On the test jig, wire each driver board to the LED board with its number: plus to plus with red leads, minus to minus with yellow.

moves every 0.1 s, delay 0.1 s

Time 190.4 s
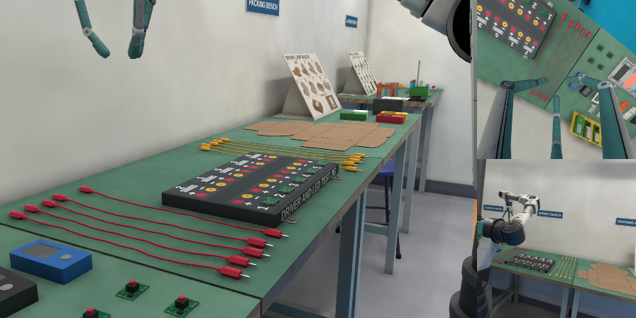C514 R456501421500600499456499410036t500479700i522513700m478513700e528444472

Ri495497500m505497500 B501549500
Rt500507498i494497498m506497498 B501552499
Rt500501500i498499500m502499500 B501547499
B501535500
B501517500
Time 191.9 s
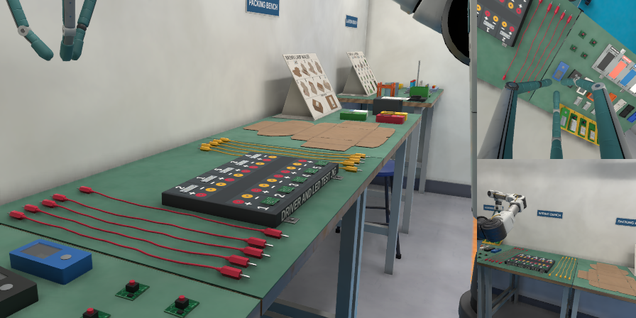C514 R443502395500600500456500410023t500482700i515509700m485509700e516444450

hold
hold
hold
R500499498501499501500
R499498497502496503500
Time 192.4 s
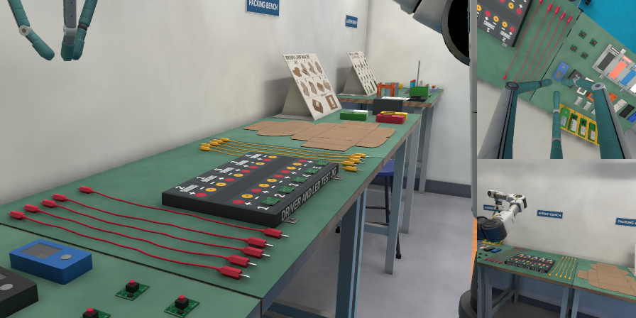C514 R443502396500600500456500410023t500482700i515509700m485509700e516444450

R497496496503494506500e503495499
R496495495505491508500e505491498
R495493494506488510500e507487497
R494492492508484512500e508485496
R493491490510481514500e510483495
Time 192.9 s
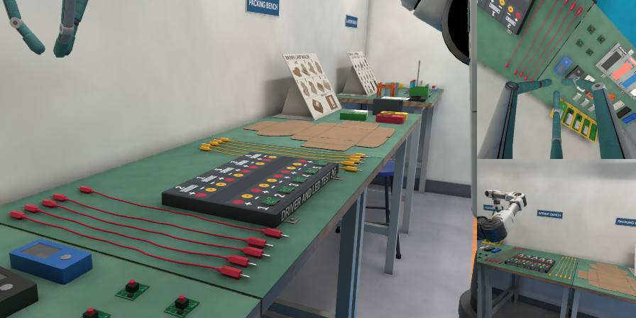C514 R440500394487599507471503404023t500482700i515509700m485509700e519439449

R492489489512478516500e512481496
R493489487513474517500e514479497
R495488484515471517500e517476495
R498489482518467516500e520474493
R501490479521464516500e522473492
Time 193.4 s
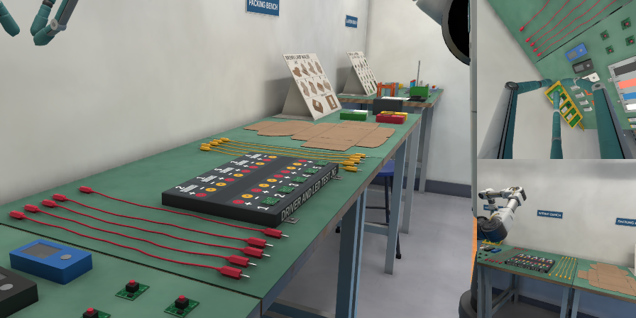C514 R435495389458589516508521403023t500482700i515509700m485509700e526428447

R506493477524461515500e525472492
R511497475526457514500e527472493
R513499474527453514500e528474498
R505497475525452514500e522484509
R493490477519455515500e510498523
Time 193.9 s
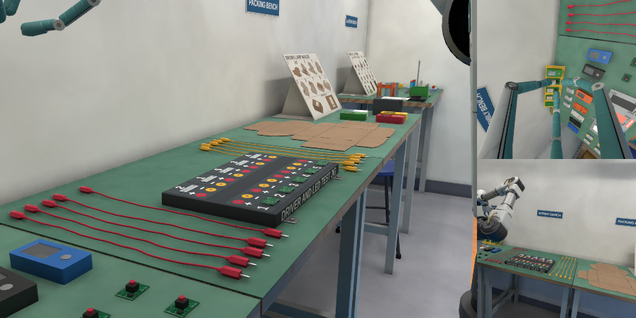C514 R436491378430570509554562443023t500482700i515509700m485509700e538416444

R481483482512460516500e499513536
R475478486508464518500e492523545
R476478491507467519500e490530549
R481479493507467520500
R489481492507467521500
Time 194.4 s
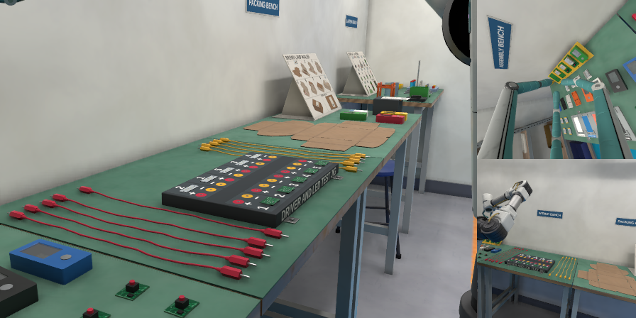C514 R426482370417550475554583488023t500482700i515509700m485509700e537425462

R498480488507467522500e494538547
R511479481506466522500e496538543
R523479476505464521500e498537539
R535483475505462520500e499539537
R544491479507462519500e501537534
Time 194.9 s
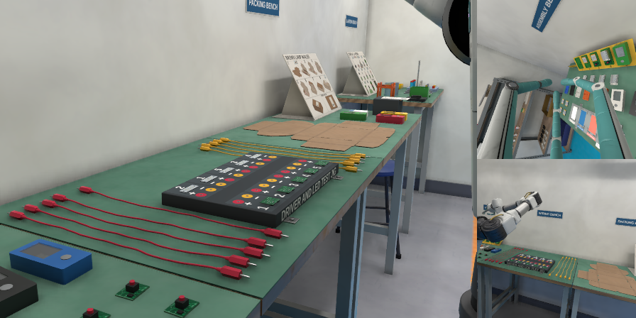C514 R432472360428529436522596518023t500482700i515509700m485509700e536440480

R554504484511462517500
R561519490515463515500
R567532496519464512500e505528523
R568542504522465510500e506523520
R565552514525468508500e507518517
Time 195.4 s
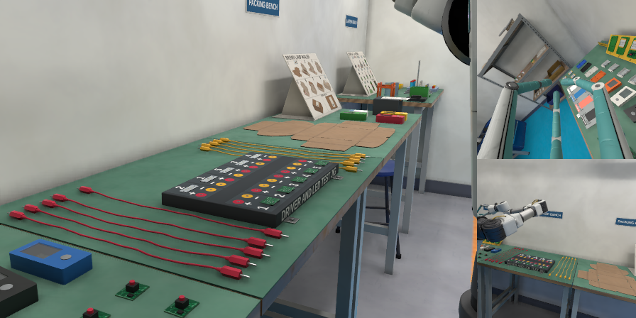C514 R461481355465536413484589543023t500482700i515509700m485509700e538451491

R559557525528471506500e507516515
R552561535529474504500e506516513
R542562545531478503500e506514512
R533560553531481502500e506511510
R526556558531484502500e506510509
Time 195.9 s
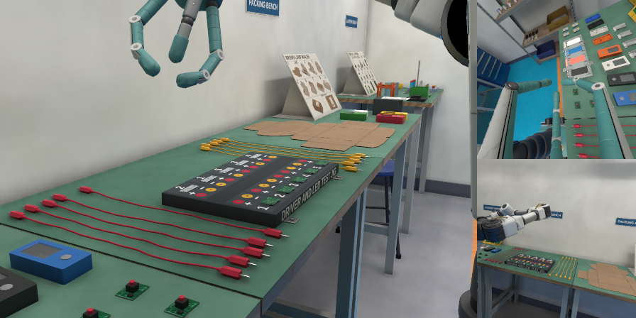C514 R485511373492570429457562566023t500482700i515509700m485509700e542457497

R519550562531487501500e506509510
R513544563530490501500e505509509
R509537563528493501500e506508508
R507531560526495501500e506508507
R504525557524497500500
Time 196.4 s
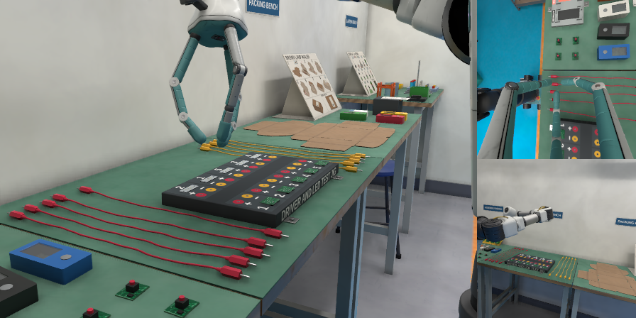C514 R492533404499593464445529578023t500482700i515509700m485509700e545462501

R502520553522498500500e503505505
R501513547520499500500e503506504
R502510540517499500500e503506504
R501508533514500500500e503504503
R500505526511500500500e503503503
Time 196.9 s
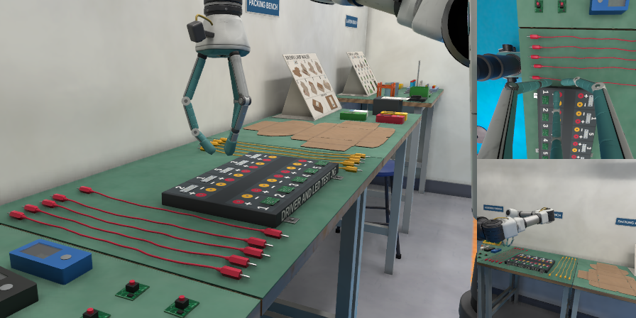C514 R493540427500600492444507582023t500482700i515509700m485509700e547464503

R501502518508500500500e502502502
R501501510505500500500e502502502
Re501501501
hold
hold
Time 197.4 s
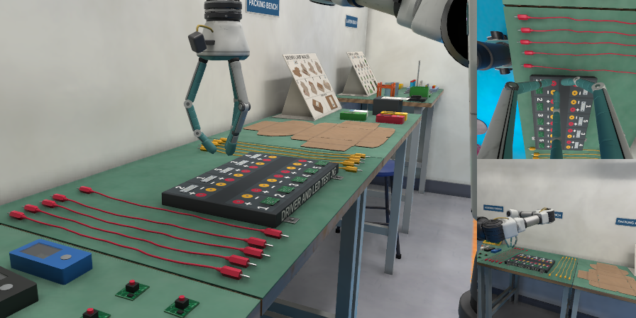C514 R493541433500600499444501583023t500482700i515509700m485509700e547464503

hold
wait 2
R501503493498497496500
R502508487496494492500
R502513482493491488500
R502514480492489486500
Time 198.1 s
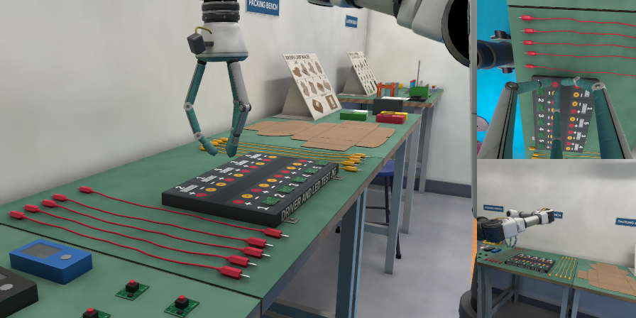C514 R494543430506600496440507580023t500482700i515509700m485509700e543467502

R503515479490489485500
R503515478489488485500
R503516478489489485500
R503516479488489486500
R504517479488489486500
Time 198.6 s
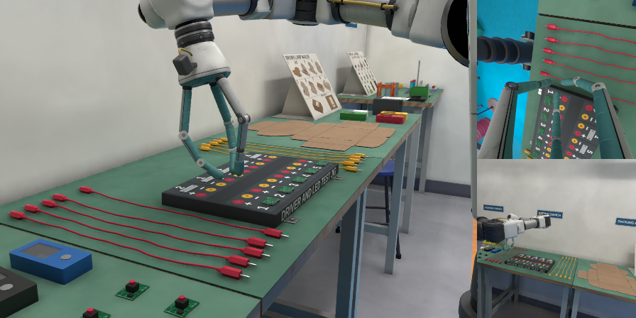C514 R497550421531594484432534565023t500482700i515509700m485509700e533479497

R504518480487489486500
R504520481486489486500
R504521482486490487500
R505523485486491488500e490533487
R505523488488493489500
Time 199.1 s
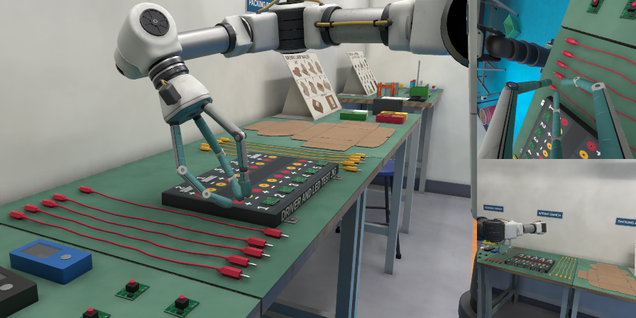C514 R499558412553580472433560544023t500482700i515509700m485509700e526494491

R505521492492495493500
R505517495
R504510497
R503504498500500500500
hold
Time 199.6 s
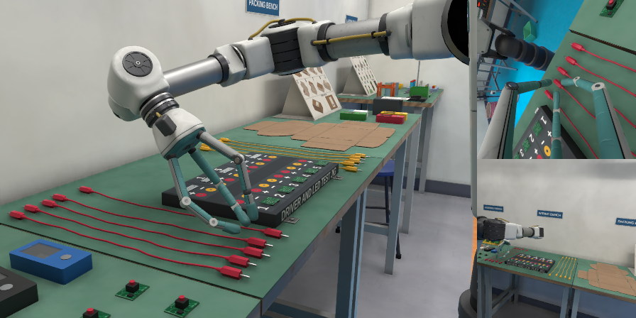C514 R502565409561572468436569533023t500482700i515509700m485509700e525501489

hold
R500499499
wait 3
R499499498
hold
hold
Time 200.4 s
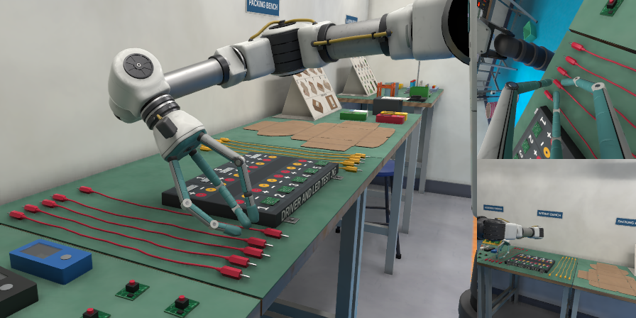C514 R502566409561572468436569533023t500482700i515509700m485509700e525501488

hold
hold
R507504498
R512509497500501500500
R512513498
R508514498
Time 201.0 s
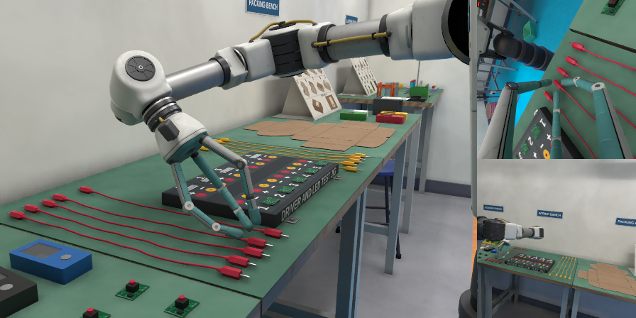C514 R504568408561572468436569534023t500482700i515509700m485509700e526503490

R504511498
R502508498t500504500i497498500m503498500
R500505499t500506500i495497500m505497500
Rt500506500
R501503499t500506500i495499500m505499500
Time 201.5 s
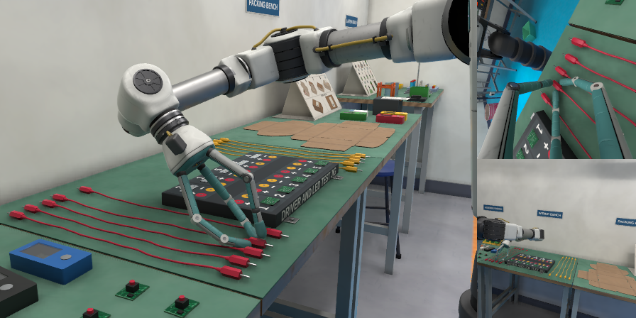C514 R505572408561572467436569534014t500487700i512504699m487504699e527505490

Rt500506500i499503500m501503500
Rt500504499i495500499m505500499
R501501499t500507497i490497497m510497497
R501496499
R501489499
R500482499i490497497
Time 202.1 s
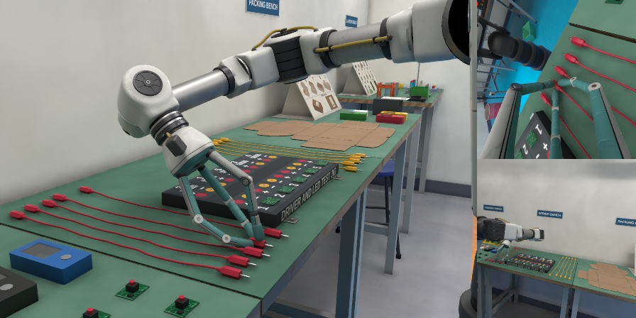C514 R505572408561572467437569534006t500493699i510503699m490503699e527504490

R500479498t500502499
R500481498t500503499i491498497m509498497e500489502
R501485499t500504498i490497496m510497496
R501490499t500505498i488496495m512496495
hold
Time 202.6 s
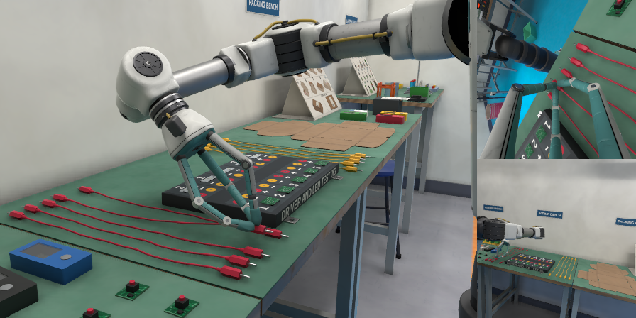C514 R505564408561572467436569534003t500496697i509502699m491502699e527500491

Ri487496495m513496495
hold
hold
R501488502505502501500
R501476505510503503500
R501466508515505505500
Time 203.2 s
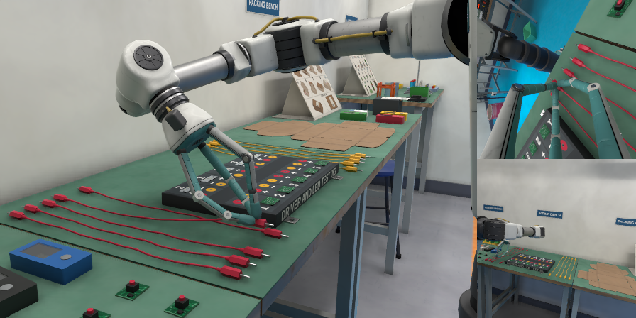C514 R505560409560574470436567539002t500496697i509502699m491502698e527497491

R501464510519506506500
R501466514520506506500e502455501
R501469519521507507500
R502474524521507507500
R501479528520507508500
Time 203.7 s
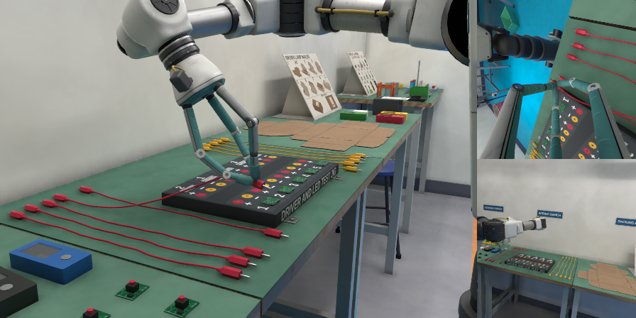C514 R505546419548587492436542564002t500496697i509502699m491502698e528477492

R501485530520507508500
R501490532520508509500
R502494533520508510500
R502496533519508510500
R502497533519508510500e514479505
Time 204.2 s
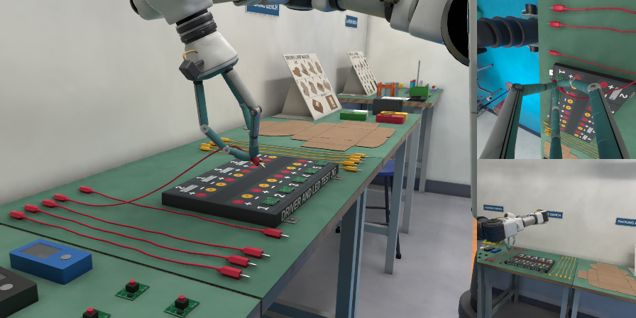C514 R505543434537592512440514579002t500496697i509502699m491502698e534466494

R501498533518508511500e515479503
R501499533518508512500t500503499
R502499533518508512500
R502500533518508512500
R501500534517508513500i487497495
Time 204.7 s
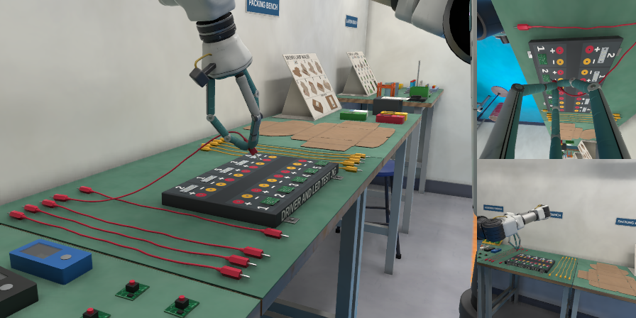C514 R505543452524591534452481585002t500496697i509502699m491502698e540457496

R501500533517507514500
R502499533517507514500
R501500533517507514500i486497495
R501501533516507515500e512490504
R502504533515507516500
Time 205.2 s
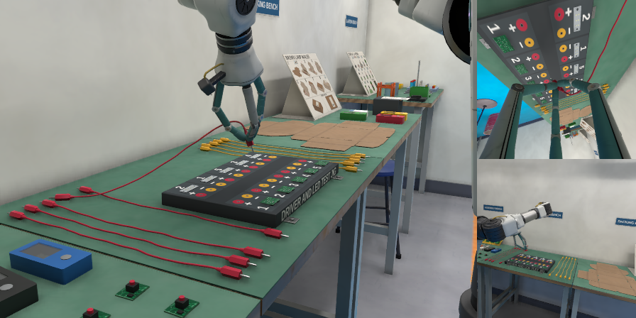C514 R504543469510583555469450581002t500496697i509502699m491502698e545452497

R502507532515507516500
R502514530515506516500
R501521526515506516500m514497495
R501527518511504513500
R501530509508503509500
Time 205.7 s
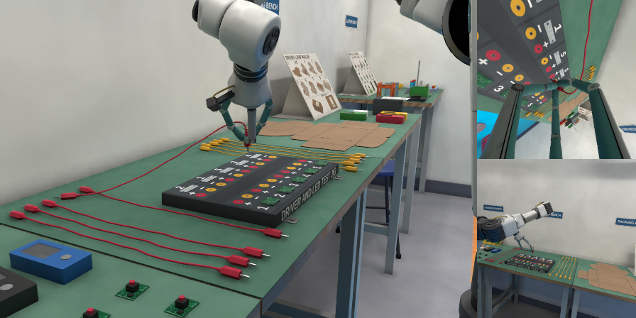C514 R504550483497570571491429570002t500496697i509502699m491503699e545454498

R501526503
R501519500
R500509499
hold
R501500498
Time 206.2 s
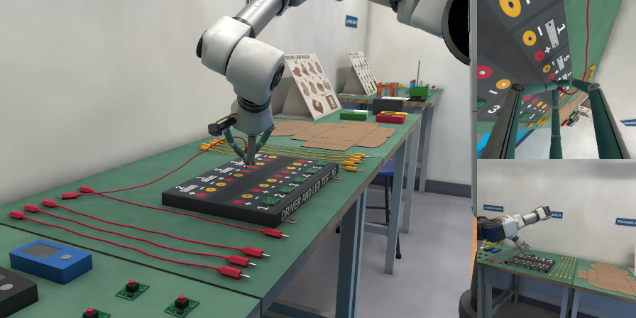C514 R504558485496567574495426567002t500496697i509502699m491503699e540459497

hold
hold
R500500503500500501500
R500501507500500502500
R500502509i486498495
R500502507500500502500
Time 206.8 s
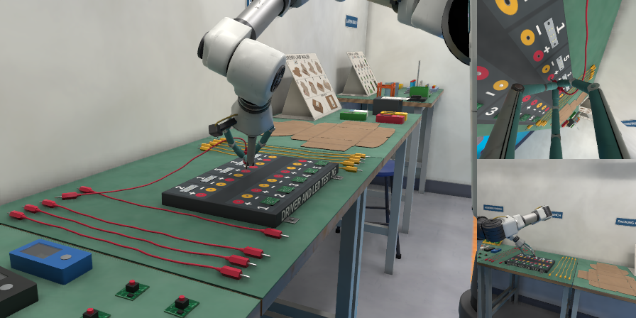C514 R504559487495567574496426567002t500496697i509503699m491503699e542460498

R500502504
R501502501
R501503500
R500504499
R500504499
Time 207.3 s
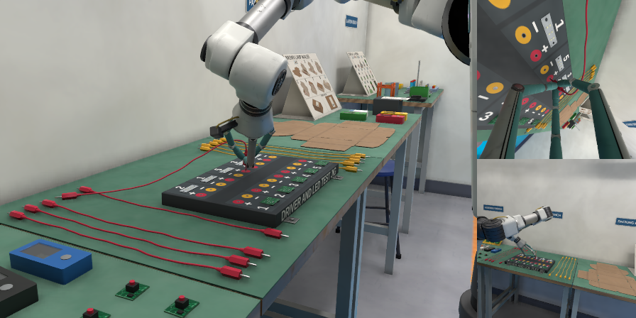C514 R504560488494567574497426567002t500496697i509503699m491503699e543461499

R500504498
Rt500502499i485497494
hold
R501500499
Rt500504499i486497495
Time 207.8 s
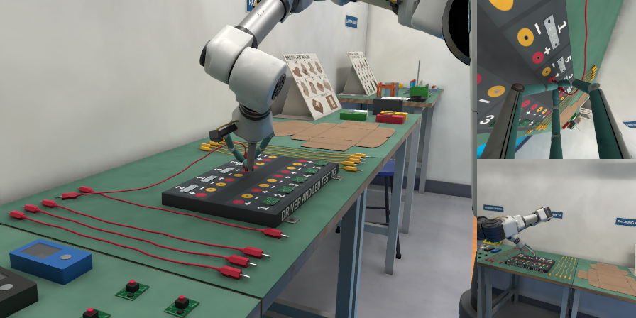C514 R504562488494567574497426567002t500497697i509503698m491503699e542462499

hold
Rm513495495
Rt500503499i486496495
Rt500504498i485495494m515494494
R500501499t500505497i483494493m517493493
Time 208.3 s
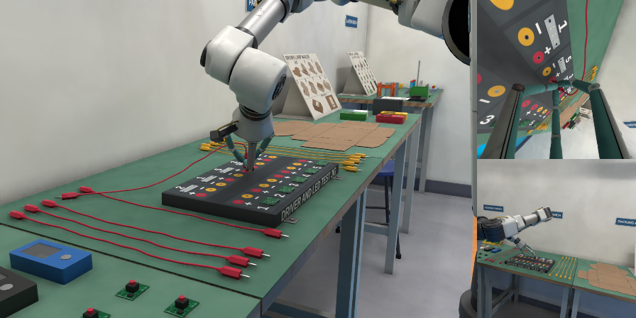C514 R504562488494567574497426567002t500497697i509504698m491503699e542462499

R500503498
R500504498t500505498
R500504498
R501503499
hold
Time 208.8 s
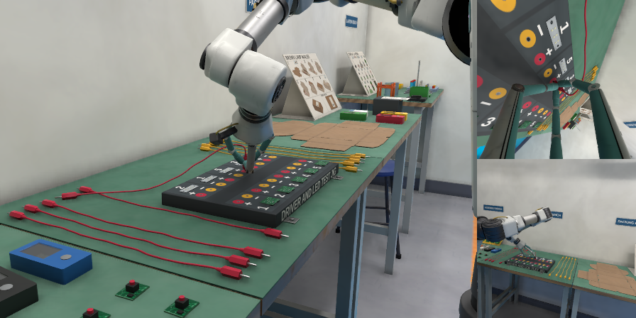C514 R504563488494567574497426567001t500499696i509504698m491504699e541463499

hold
Ri483493493
Ri486494494m514493494
R500500500t500501500i494497498m506497498
R500499500t500499500i501500500m499500500
R500497501t500499500i501501500m499501500
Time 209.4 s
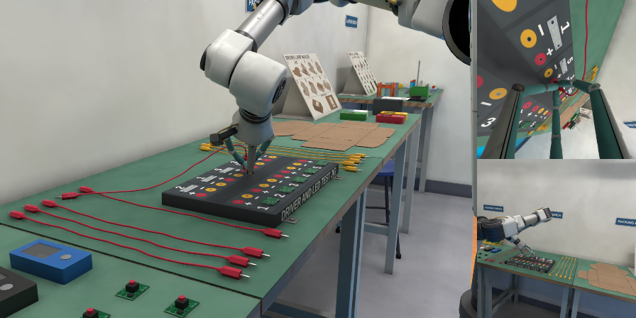C514 R504563488494567574497426567002t500498696i509504698m491504699e541463499

R501497501499500500500t500498500i502501500m498501500
R501496502494500500500t500498500i502502500m498502500
R501495503488500499500t500496500i503503500m497502500
R500494504482500499500i503503500
R499494505479500498500i502502500
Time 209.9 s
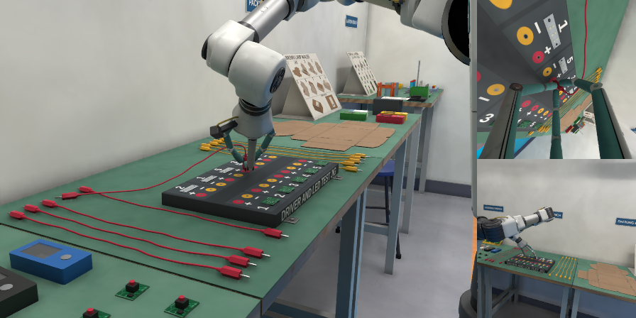C514 R504562489495576565496435576011t500494696i513506698m487506699e551461505

R499495506477500498500
R499495507477500498500e555507526
R499495507476500498500t500496501i499500500
R500495506477500498500t500495501m500501500
R499496506477500498500t500496501
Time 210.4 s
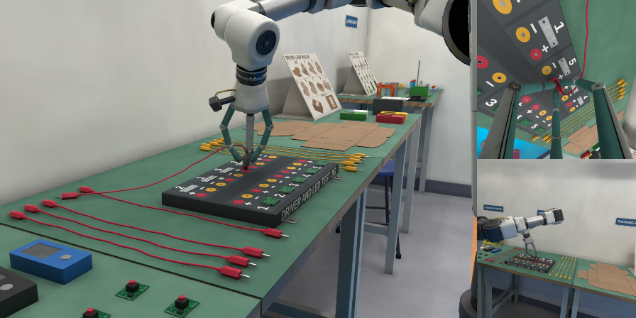C514 R504562490498594534495466594014t500490697i513507698m487507699e574465515

R499497506477500498500t500495503i501501501m500501501
R499497507478500498500t500499503i498499501m503499501
R500497506480500499500t500501502i497499501
R500498504486500499500t500505500i496498500m505498500
Rt500506500i496498500m505497500
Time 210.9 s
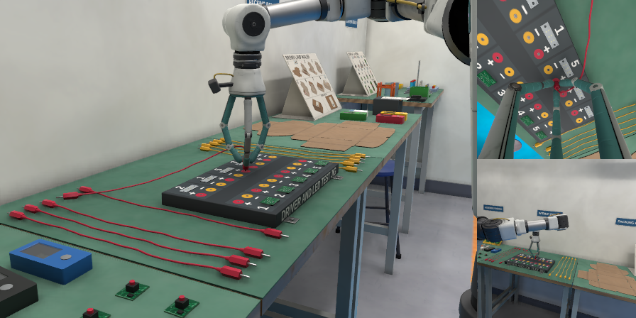C514 R504561491500600502494498600011t500488700i511506700m490506700e586472519

R500499499498500500500t500501500i496498500m505497500
Rt500512496i486492495m514492494
R501499498t500527488i469482484m532481483
Rt500539480i455474471m546473470
R501500497t500539480i454474470m546473469
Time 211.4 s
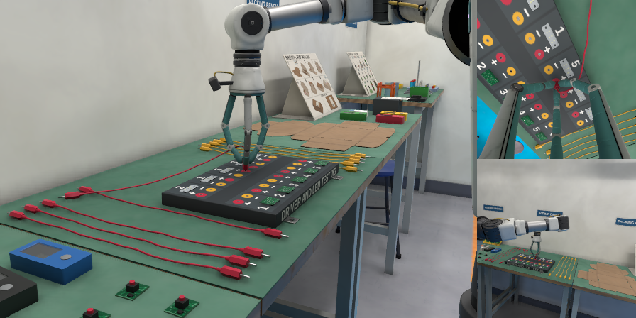C514 R504562491500600500494500600006t500492699i509505700m492505700e587473519

R501502498t500537481
R501504498
R501507498
R502509498m545472470
R502511498
